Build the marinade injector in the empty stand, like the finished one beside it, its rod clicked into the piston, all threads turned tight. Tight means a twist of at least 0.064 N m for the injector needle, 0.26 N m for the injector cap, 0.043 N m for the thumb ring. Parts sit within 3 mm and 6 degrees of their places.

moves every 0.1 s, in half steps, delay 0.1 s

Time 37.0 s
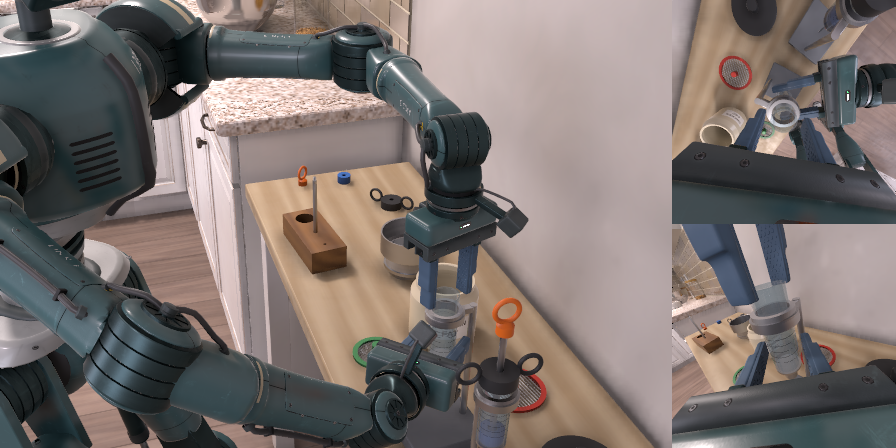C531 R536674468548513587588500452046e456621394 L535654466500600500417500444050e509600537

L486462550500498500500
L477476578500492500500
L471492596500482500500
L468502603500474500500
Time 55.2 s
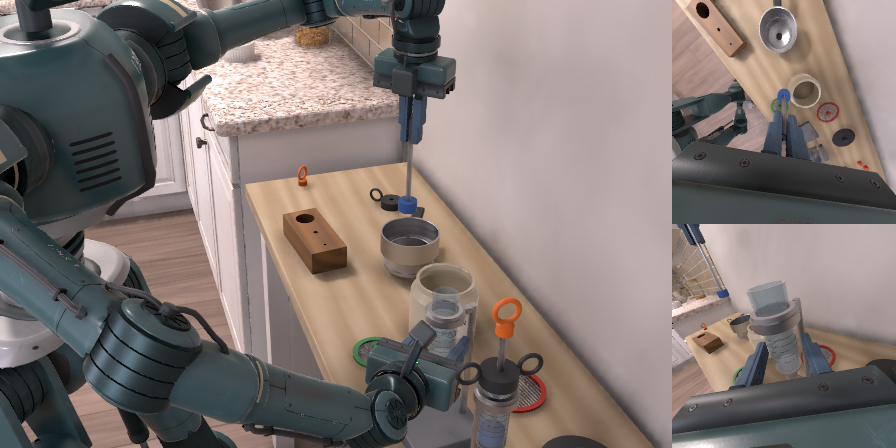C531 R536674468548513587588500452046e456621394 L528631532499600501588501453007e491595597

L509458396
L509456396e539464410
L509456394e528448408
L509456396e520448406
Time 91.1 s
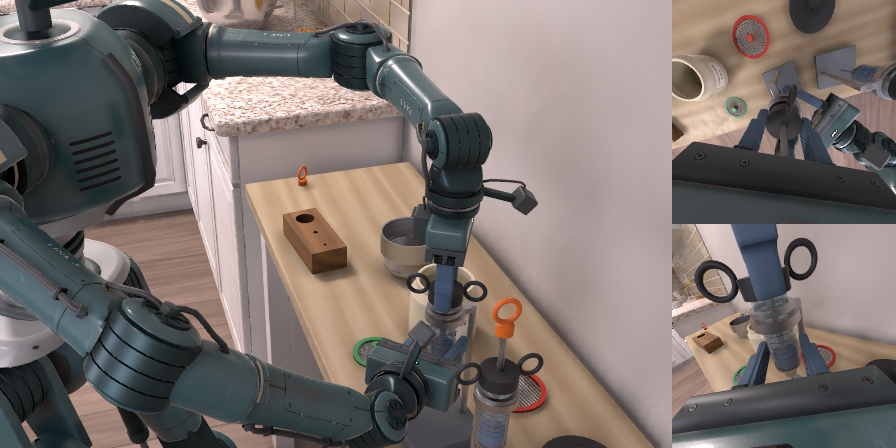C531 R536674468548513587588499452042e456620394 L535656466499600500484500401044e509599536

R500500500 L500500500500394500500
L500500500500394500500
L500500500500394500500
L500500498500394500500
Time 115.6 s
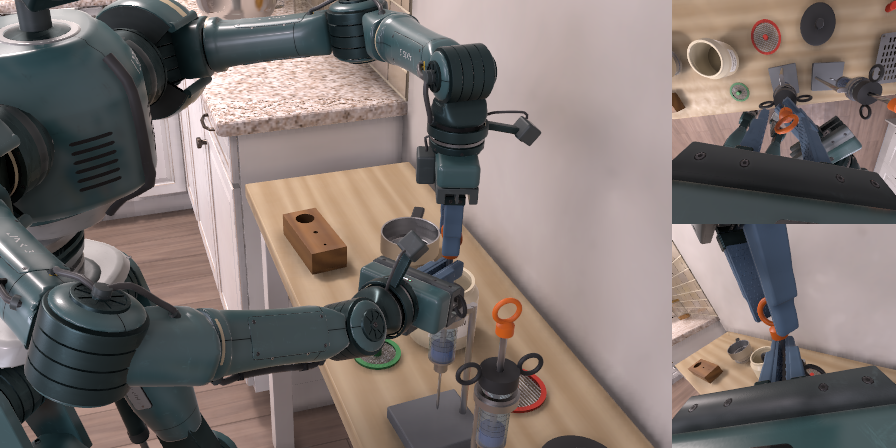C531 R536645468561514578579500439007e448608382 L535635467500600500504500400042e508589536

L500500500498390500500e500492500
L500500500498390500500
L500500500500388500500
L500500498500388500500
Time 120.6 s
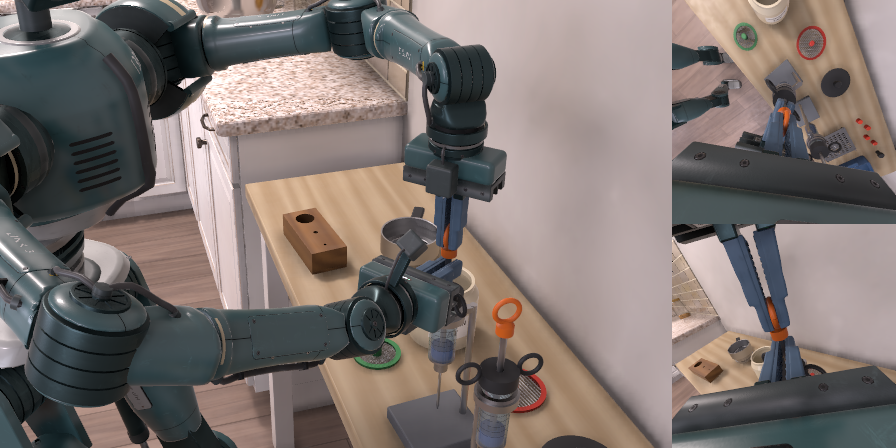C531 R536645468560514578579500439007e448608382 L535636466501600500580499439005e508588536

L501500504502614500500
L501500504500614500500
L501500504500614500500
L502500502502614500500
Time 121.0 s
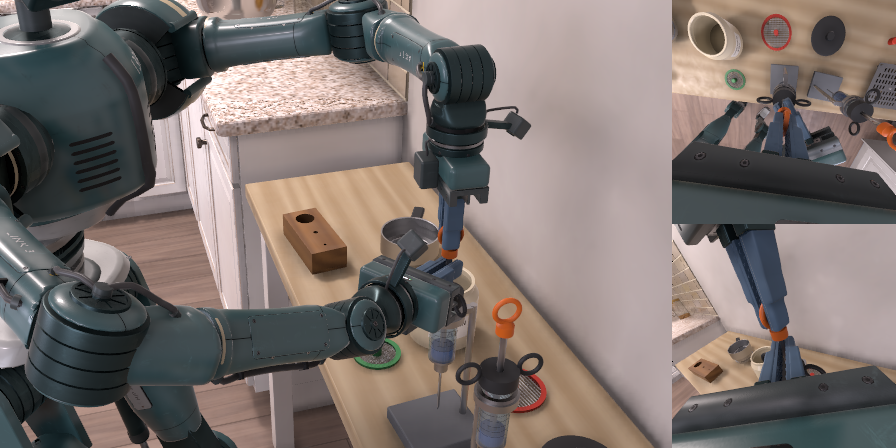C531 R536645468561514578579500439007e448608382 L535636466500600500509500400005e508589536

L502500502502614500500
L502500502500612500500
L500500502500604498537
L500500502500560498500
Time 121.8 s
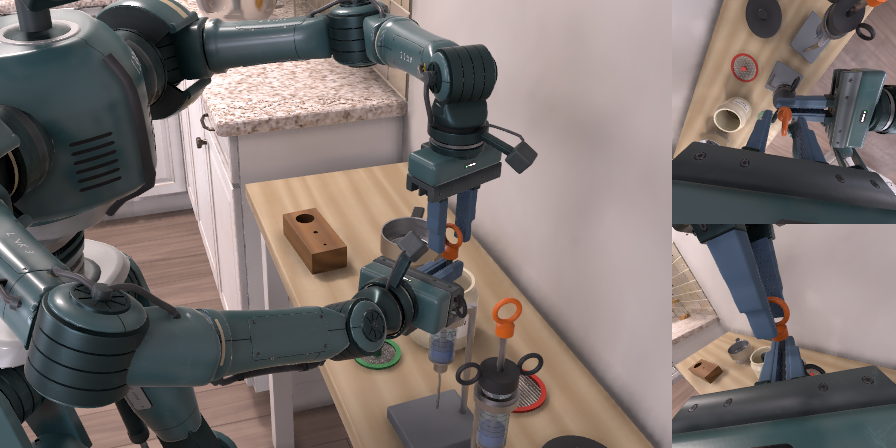C531 R536645468561514578579500439007e448608382 L535636467500600500425500434038e508590536

L500500500498388500500
L500500500498388500500
L500500498500390500500
L500502498500390502500
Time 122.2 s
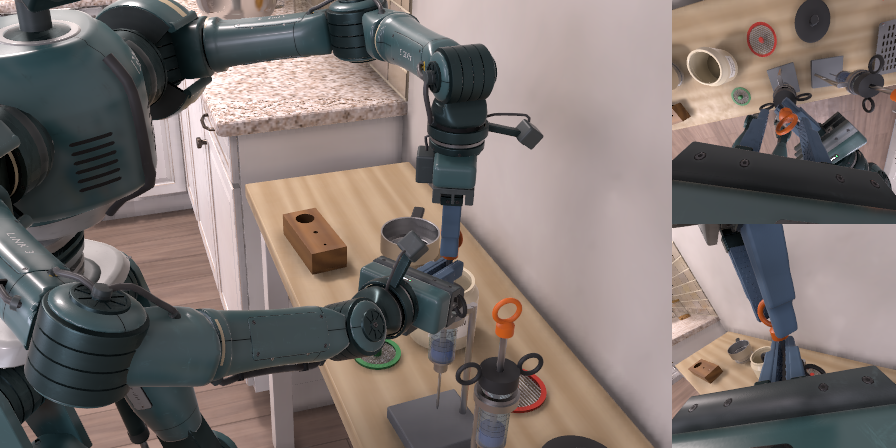C531 R536645468561514578579500439007e448608382 L535636467500600500495500400042e508589536

L500500498500388502500
L500500500500388500500
L500500500500390500500
L500500500500390500500
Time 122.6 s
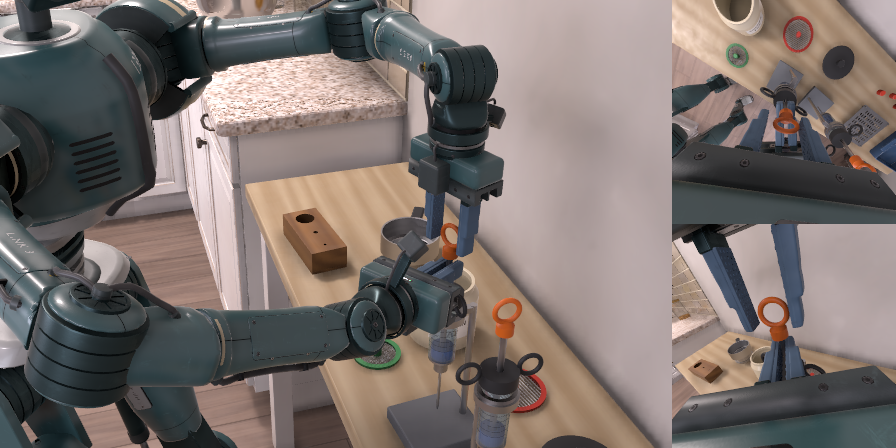C531 R536645468561514578579500439007e448608382 L535636466500600500569500427042e508588536

L502500500500388500500
L502500500500388500500
L500500500500388500500
L500500500500390500500e498486498
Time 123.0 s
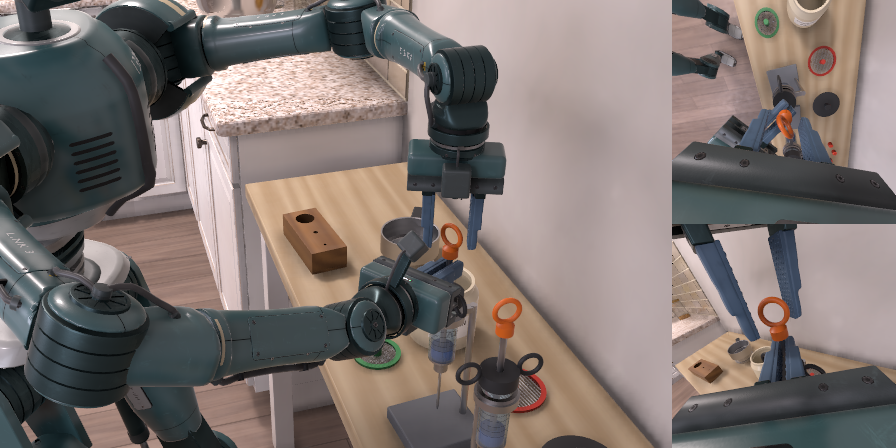C531 R536645468561514578579500439007e448608382 L535636466500600500600500500042e508587536

L500500500500390500500
L502500500500388500500
L500500500500388500500
L500500500500390500500
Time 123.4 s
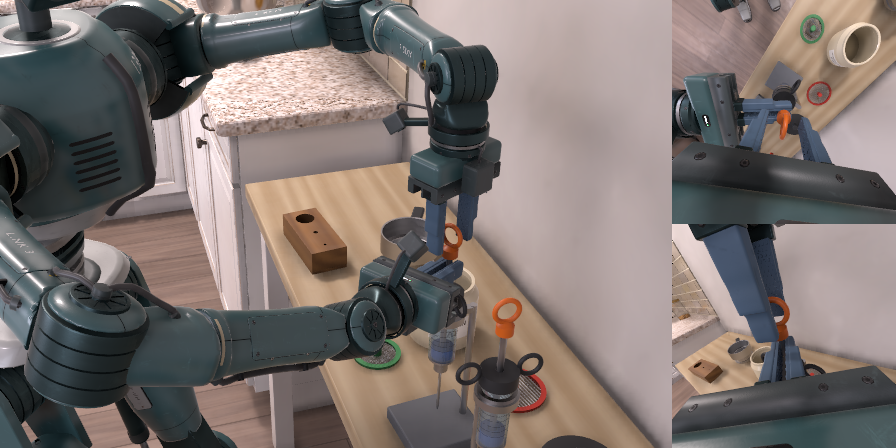C531 R536645468561514578579500439007e448608382 L535636466500600500569500572042e507585535

L500500502500390500500
L502500502500388500500
L500500500500388500500
L500500500500390500500
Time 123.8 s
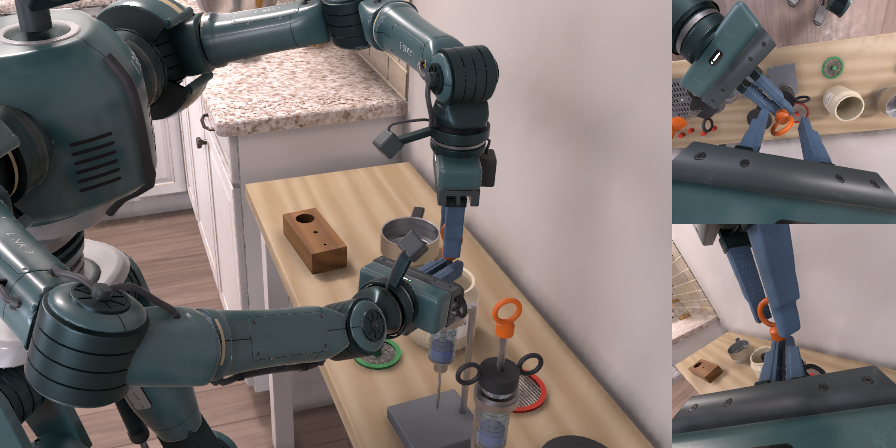C531 R536645468561514578579500439007e448608382 L535636467500600500495500600042e507584536

L500502500500390500500
L500502502500388500500
L498500500500390500500e496486501
L500498500500390500500
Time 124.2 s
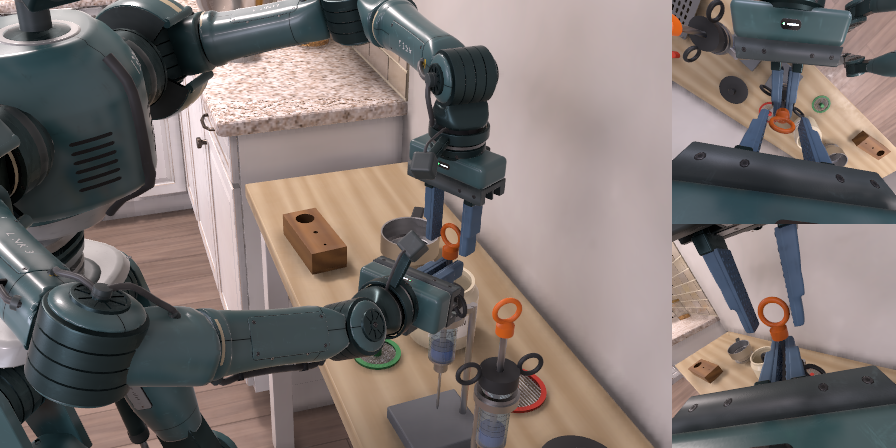C531 R536645468561514578579500439007e448608382 L535636467500600500424500565042e506582536

L500500500500396500460
L500502500500430500460
L500500500500470500463
L500500500500492500500
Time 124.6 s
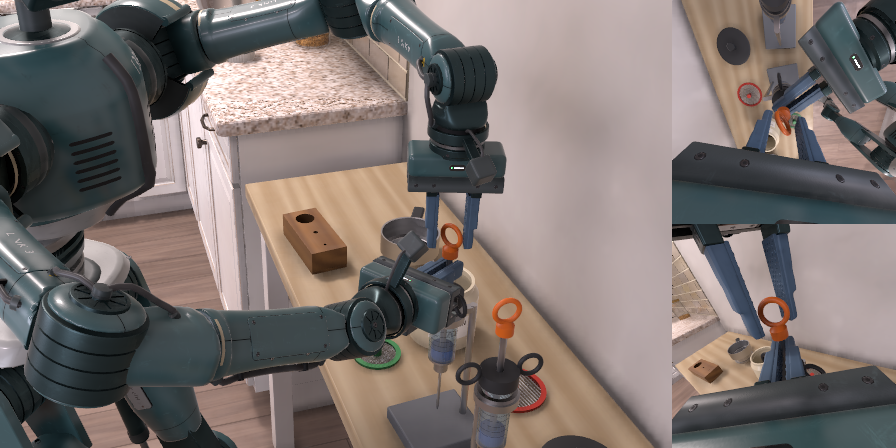C531 R536645468561514578579500439007e448608382 L535636467500600500400500502028e506579536

hold
hold
hold
hold
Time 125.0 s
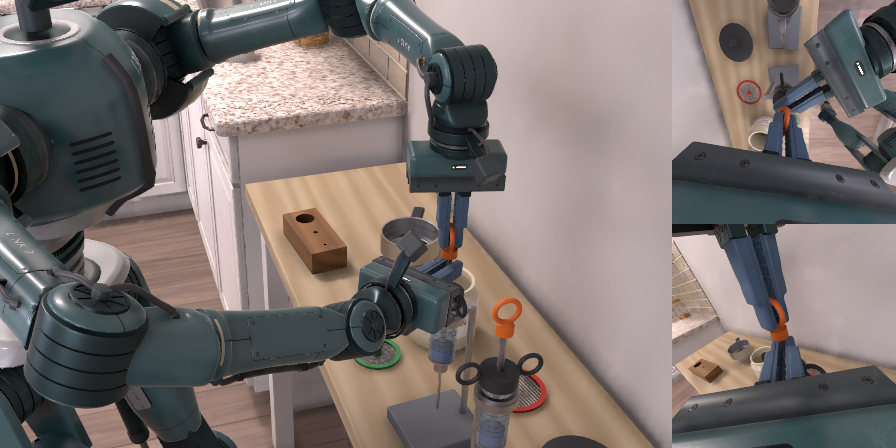C531 R536645468561514578579500439007e448608382 L535636467501600500400501498006e506579536

hold
L498500500500546502500
L500500500500592502500
L500502500500612500500
L498502498500614500500
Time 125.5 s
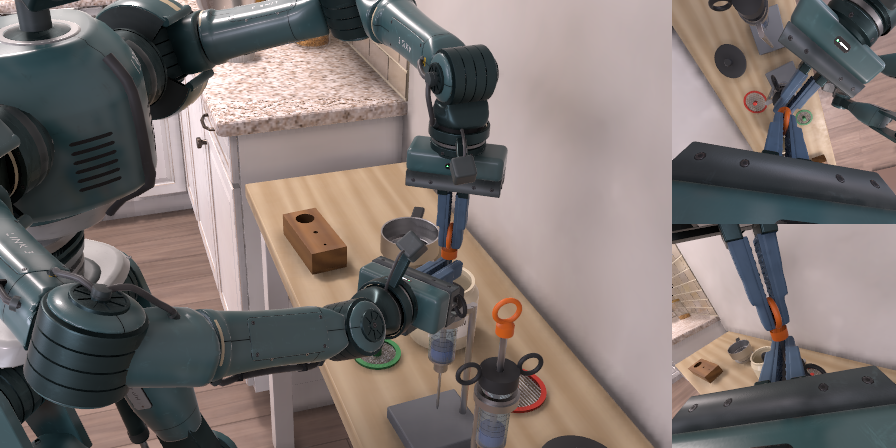C531 R536645468561513578579500439007e448608382 L535636467500600500408500539005e506580536

L498500498500614500500
L498500498500614502500
L498502500500614502500
L496502501500614502500
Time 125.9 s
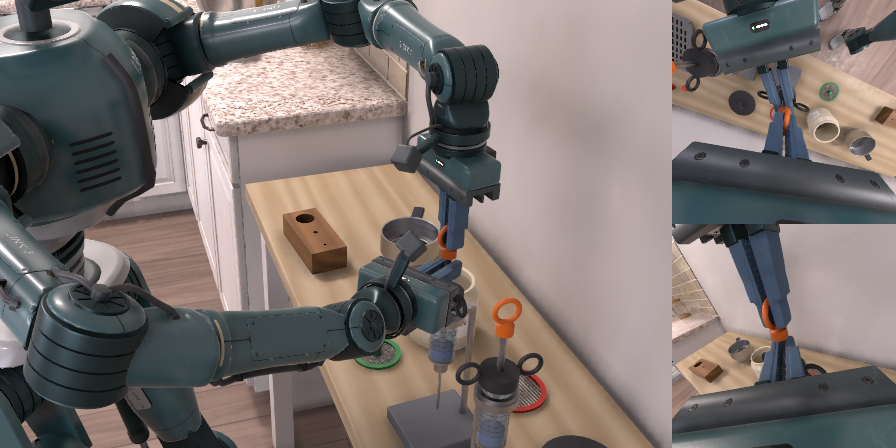C531 R536645468561513578579500439007e448608382 L536636466500600500466500594005e507583536

L496500501500614502500
L496500501500614502500e500502500
L496500501502614502500
L496500501502614500500
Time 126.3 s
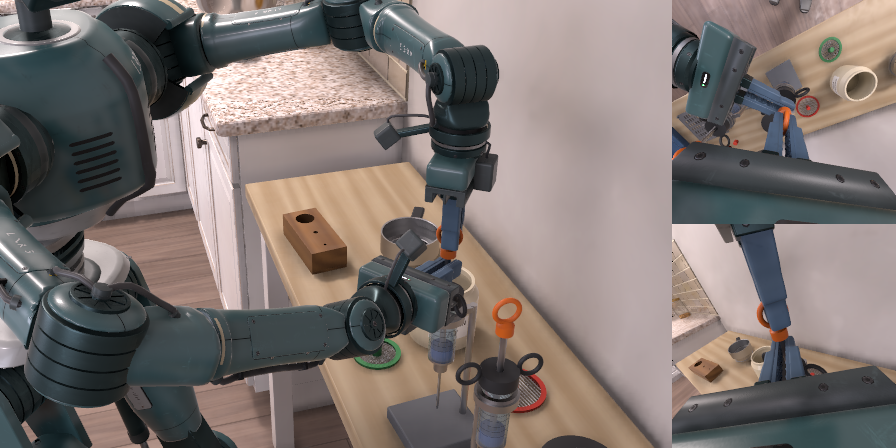C531 R536645468560514579579499439007e448608382 L536636466500600500545500589005e507585536

L496502503500614502500
L496502503500614502500
L497500505502614502500
L499500504502614500500
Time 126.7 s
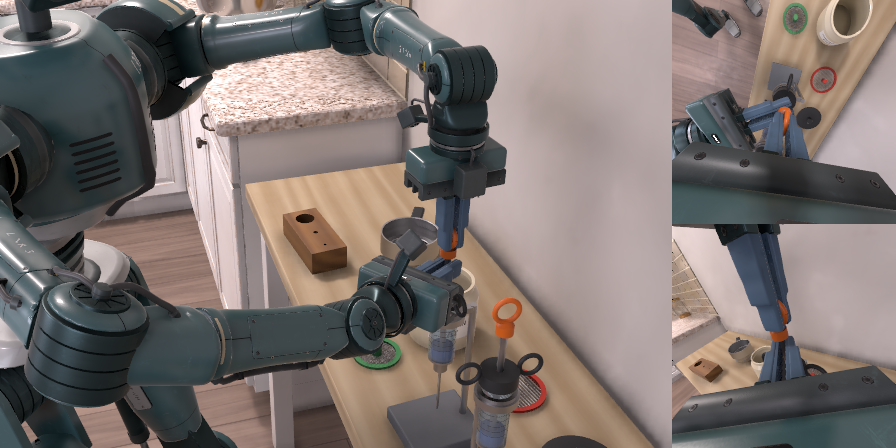C531 R536645468560514579579499439007e448608382 L535636466501600500596500527005e507586536

L499502504502614500500
L499500504502614500500
L501500504502614500500
L501500504502614500500
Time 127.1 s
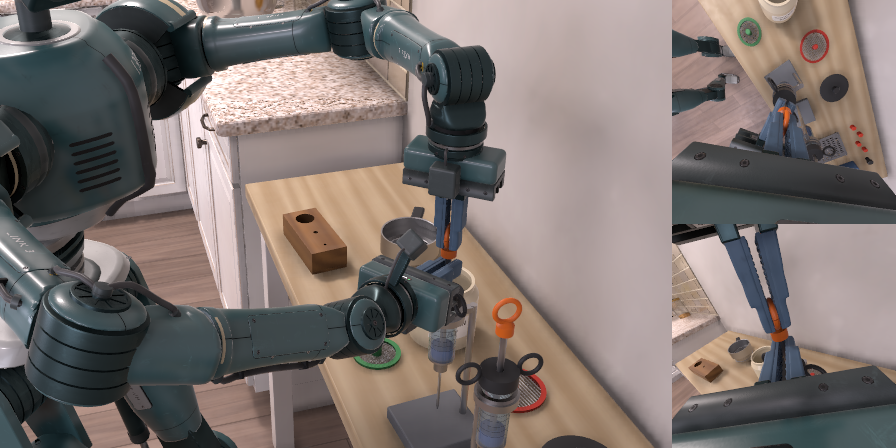C531 R536645468560514578579500439007e448608382 L535636466501600500585499448005e508588536

L501500504502614500500
L501500504500614500500
L503500504500614500500
L503500504502612500500
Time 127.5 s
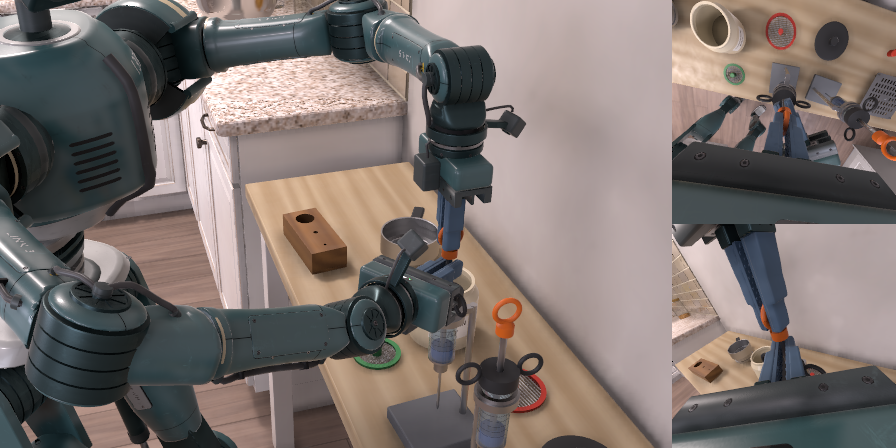C531 R536645468561514578579500439007e448608382 L535636466500600500519500402005e508589536

L503500504502612500500
L502500502500612500500
L502500502500612498500
L502500502500604498537
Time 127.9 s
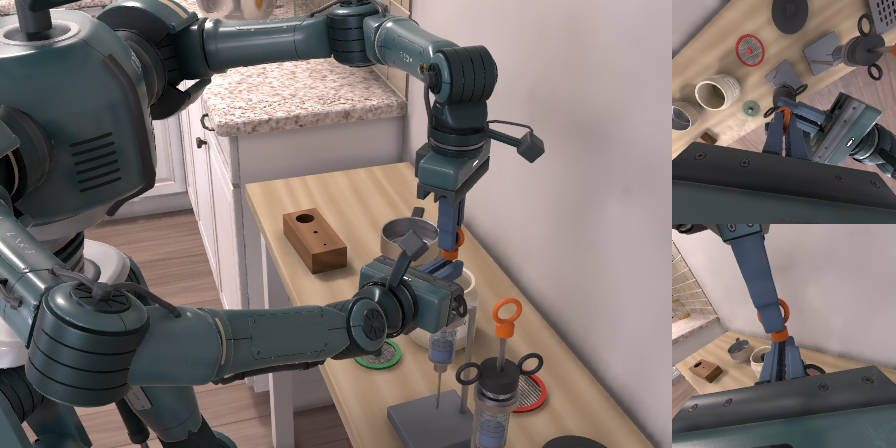C531 R536645468561514578579500439007e448608382 L535636467500600500441500419005e508591536

L500500500500562500500
L500500500500508500500
L500502498500452500500e498488500
L500502500500412500500
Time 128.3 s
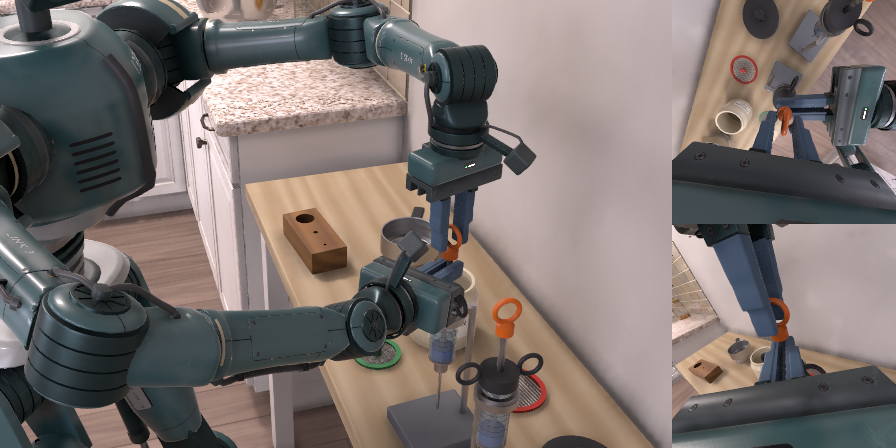C531 R536645468561513578579500439007e448608382 L535636467500600500420500440028e508591536

L500498500500392500500
L498500500500388500500
L498500498500388500500
L500500498500390500500
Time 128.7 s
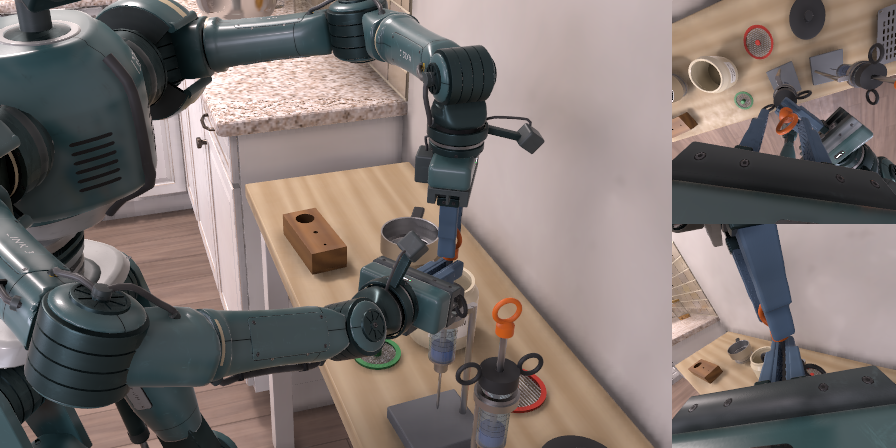C531 R536645468561514578579500439007e448608382 L535636467500600500484500401042e508589536

L500500498500390500500
L500500500498390500500
L500500500498388500500
L502500500500388500500
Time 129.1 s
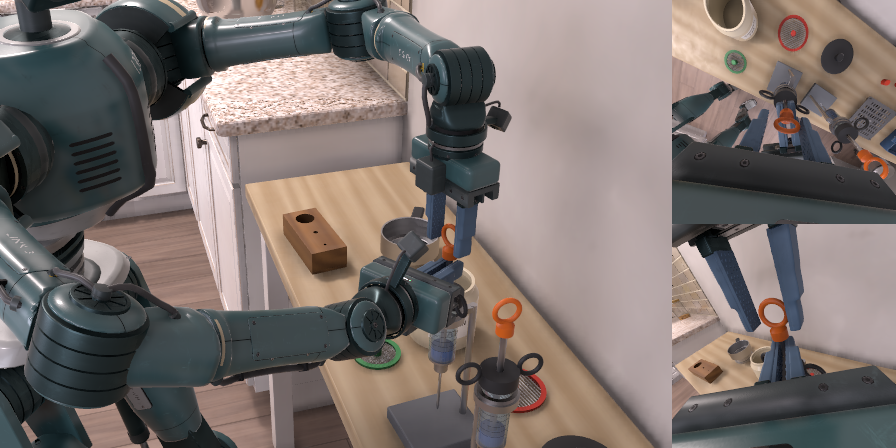C531 R536645468561513578579500439007e448608382 L535636467500600500561500420042e508588536

L502500498500388502500
L500500498500390500500
L500500500500390500500
L500500500500390500500
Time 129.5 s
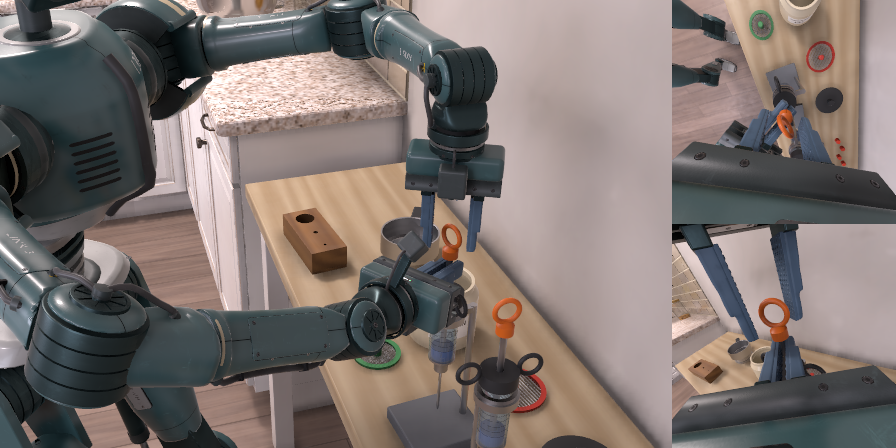C531 R536645468561514578579500439007e448608382 L535636466500600501599500489042e508587536

L502500500498388500500
L502500500500388500500
L500500502500388500500e498486500
L500500500500390500500
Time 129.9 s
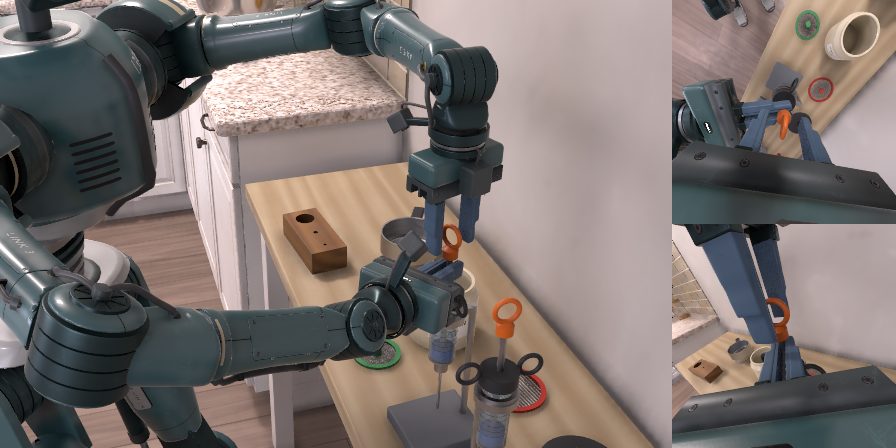C531 R536645468561514578579500439007e448608382 L535636466500600500576500565042e507586536

L502500502500390500500
L500502502500388500500
L500500500500388500500
L500500500500390500500
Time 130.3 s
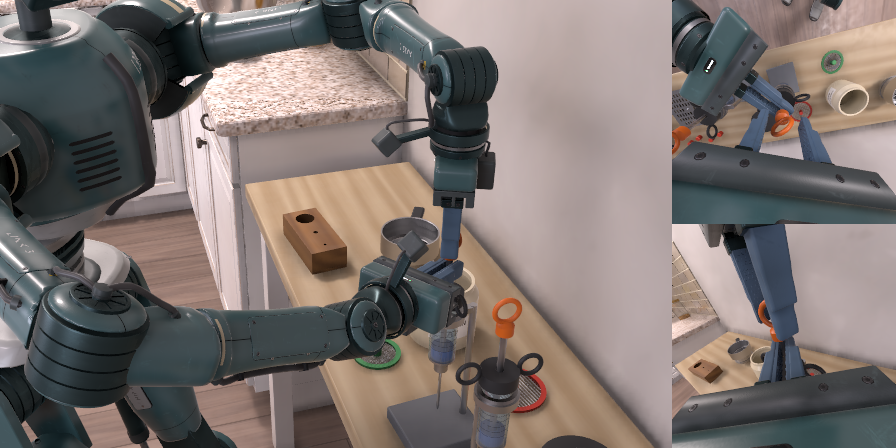C531 R536645468561514578579500439007e448608382 L535636467500600500505500600042e507584536

L500500500500390500500
L500500500500388500500
L500500500500388500500
L500500500498390500500
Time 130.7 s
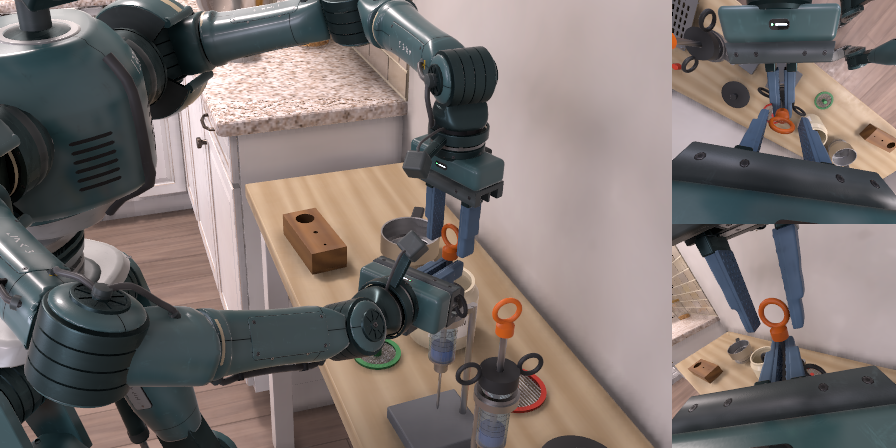C531 R536645468561514578579500439007e448608382 L535636467500600500431500572042e507583536

L498500502498390500500e496484503
L500500502500396500460
L500500500500430502460
L500500498500470502460
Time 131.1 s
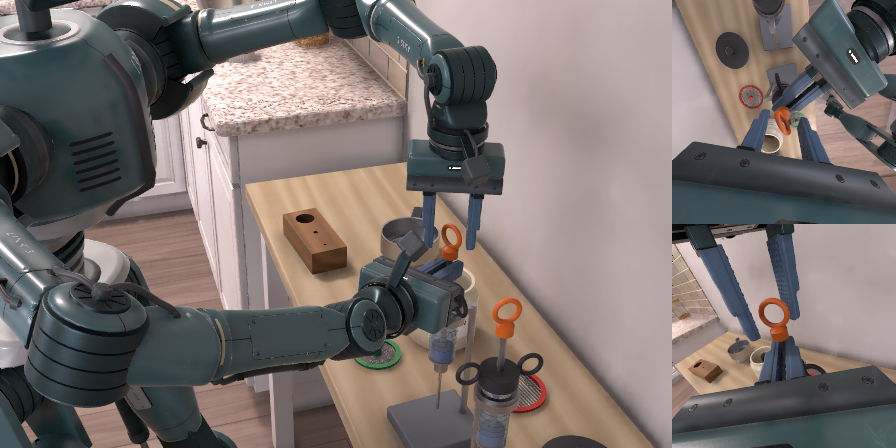C531 R536645468561514578579500439007e448608382 L535636467500600500400500505036e506580536

L500500500500492500500
hold
hold
hold
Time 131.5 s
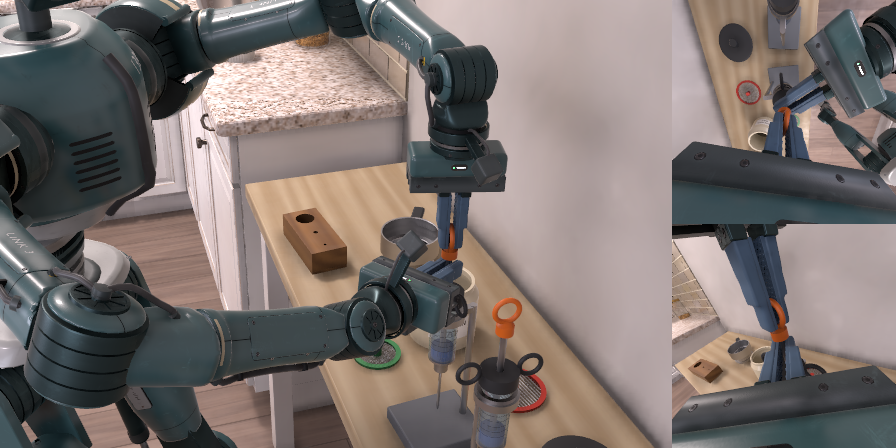C531 R536645468561514578579500439007e448608382 L535636467500600500400500498006e506579536

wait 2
L498502500500546500500
L500502500500590500500
L500504500500610500500
L498504500500612502500
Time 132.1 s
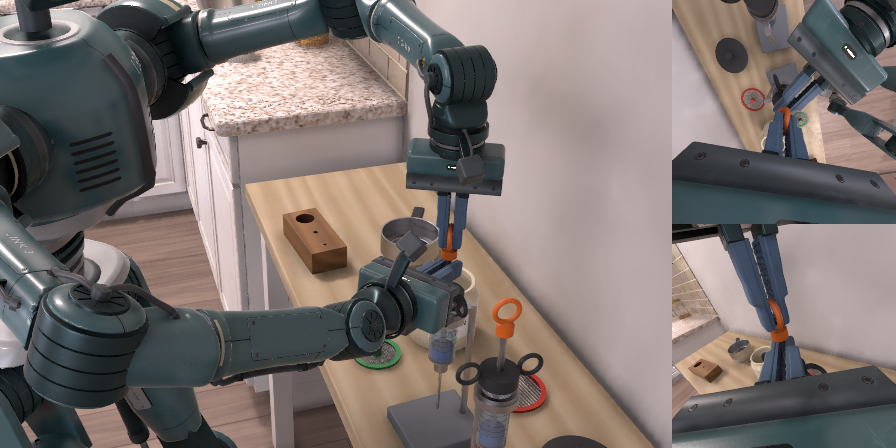C531 R536645468561513578579500439007e448608382 L535636467501600500404501529005e506580536

L498504500502614500500
L498504498502614500500
L498504498500614502500
L498506500500614502500
